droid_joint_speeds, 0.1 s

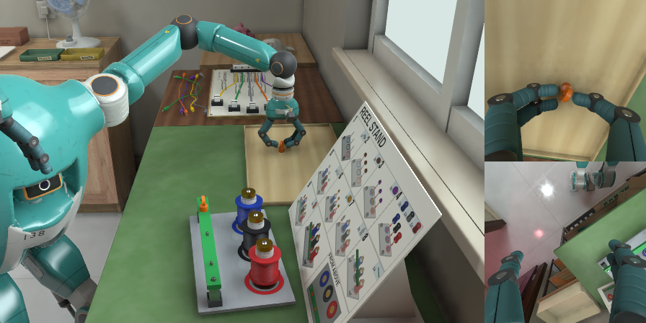R joints 163 85 -83 111 132 -111 -23, 379 -223 280, 0 0 -100, 0 100 0, 126, tips 0 -75 146, 12 74 147, -12 74 147. L joints 99 121 -80 97 -71 77 -138, 406 576 17, 0 0 -100, -73 -68 0, 19, tips 0 18 130, 12 -18 131, -12 -17 131. Torso joints 292. Base. Camera 1009 -551 628, -49 74 -46, 84 54 -2

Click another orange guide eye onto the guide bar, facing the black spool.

[0.00, 0.00, 0.00, 0.00, 0.00, 0.00, 0.00, 0.00, 0.000, 0.000, 0.000, 0.000, 0.000, 0.000, 0.000, 0.000, 0.000, 0.00, 0.00, 0.00, 0.00, 0.00, 0.00, 0.00, 0.93, 0.000, -0.009, 0.001, 0.000, 0.000, 0.000, 0.000, 0.000, 0.000, 0.000, 0.000, 0.000, 0.00]
